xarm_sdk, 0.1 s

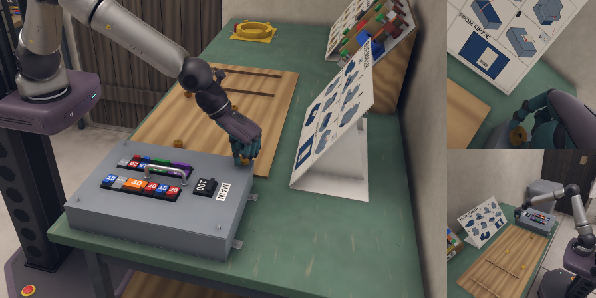R 681 -118 90, 0 0 -100, 100 0 0, 1, tips 1 35 125, 28 58 125, 7 44 69, -10 42 61, -21 41 56. Base. Camera 845 -919 672, -21 80 -56, 96 26 1
arm.set_servo_cartesian([680.7, -118.2, 89.7, -179.8, 0.0, 89.7])
arm.set_gripper_position(4)
arm.move_thumb(1.2, 35.3, 124.6)
arm.move_index(28.1, 57.9, 124.8)
arm.move_middle(6.8, 43.7, 69.4)
arm.move_ring(-9.9, 42.3, 61.5)
arm.move_little(-21.2, 40.8, 56.0)
base.move(0.0, 0.0, 0.0)

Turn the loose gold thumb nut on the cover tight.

arm.set_servo_cartesian([681.1, -117.9, 89.6, -179.9, 0.0, 89.8])
arm.set_gripper_position(0)
arm.move_thumb(15.8, 46.2, 123.0)
arm.move_index(22.5, 45.3, 120.0)
arm.move_middle(6.8, 44.2, 69.0)
arm.move_little(-21.2, 40.9, 55.7)
